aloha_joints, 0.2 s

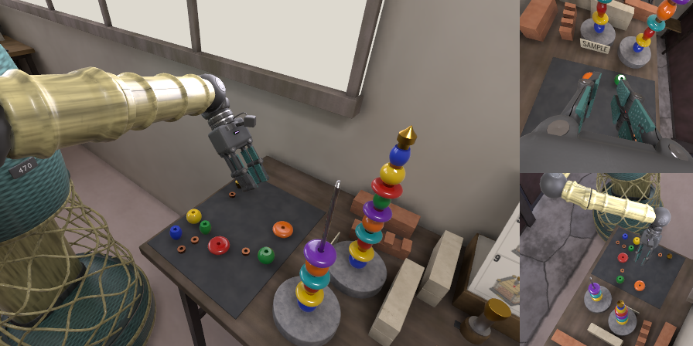R joints 111 4 74 103 72 92 -59, 715 177 167, 61 -26 -75, -39 -92 1, 30. Torso joints 557. Camera 895 -329 605, -24 75 -61, 94 33 3
[1.939, 0.071, 1.284, 1.790, 1.251, 1.612, -1.036, 0.27, 0.557]

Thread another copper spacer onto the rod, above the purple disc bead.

[1.909, 0.003, 1.289, 1.802, 1.240, 1.636, -0.971, 0.27, 0.558]
